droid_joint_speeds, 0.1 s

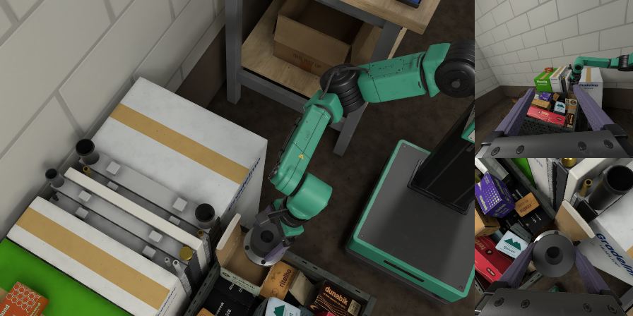R joints 17 54 -5 91 -141 85 47, 498 -406 720, 32 -25 -91, -69 -72 -4, 74. L joints 3 47 11 121 -65 59 -55, 416 98 1013, 40 -91 -11, -92 -39 -11, 80. Torso joints 609. Camera 819 -305 1878, -37 -20 -91, -49 87 1

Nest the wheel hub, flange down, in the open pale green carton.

[0.20, -0.24, -0.18, -0.60, -0.18, -0.37, -0.24, 0.21, -0.01, 0.00, 0.01, 0.01, 0.00, 0.00, 0.00, 0.00, 0.000]
